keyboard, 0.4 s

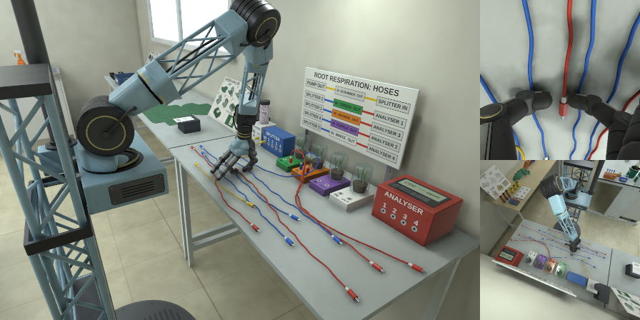R 2 654 1239, -9 99 5, -88 -5 -48, 21, tips 0 -23 158, 30 124 157, 0 21 160, -30 124 157. Base. Camera 659, 0 43 90, 100 0 0

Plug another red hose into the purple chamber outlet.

> f1 s3 x10 thumb 0 5 0 middle 0 -6 0
